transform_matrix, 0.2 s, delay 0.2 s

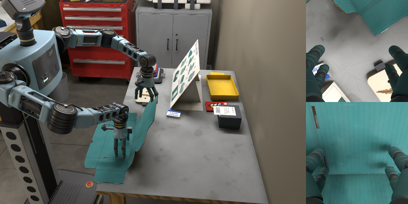R 460 -57 825, 0 0 -100, -12 99 0, 100, tips 18 -58 131, 19 58 132, -19 58 131, -19 -58 131. L 511 257 898, -2 -20 -98, -88 47 -8, 101, tips 19 58 131, 19 -59 131, -19 -58 131, -19 58 131. Base. Camera 824 -1050 1826, -17 80 -58, 98 20 -1
right matrix: -0.993 -0.116 -0.004 0.460 -0.116 0.993 0.004 -0.057 0.003 0.004 -1.000 0.825; gripper: 0.100; thumb: 0.018 -0.058 0.131; index: 0.019 0.058 0.132; middle: -0.019 0.058 0.131; ring: -0.019 -0.058 0.131
left matrix: -0.480 -0.877 -0.021 0.511 -0.858 0.474 -0.198 0.257 0.183 -0.077 -0.980 0.898; gripper: 0.101; thumb: 0.019 0.058 0.131; index: 0.019 -0.059 0.131; middle: -0.019 -0.058 0.131; ring: -0.019 0.058 0.131
base: 0.000 0.000 0.000

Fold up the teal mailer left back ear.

right matrix: -0.993 -0.116 0.000 0.461 -0.116 0.993 0.003 -0.057 0.000 0.003 -1.000 0.809; thumb: 0.019 -0.057 0.131; ring: -0.019 -0.059 0.131
left matrix: -0.986 -0.165 -0.005 0.528 -0.165 0.986 -0.011 0.249 0.007 -0.010 -1.000 0.877; gripper: 0.100; ring: -0.019 0.059 0.131
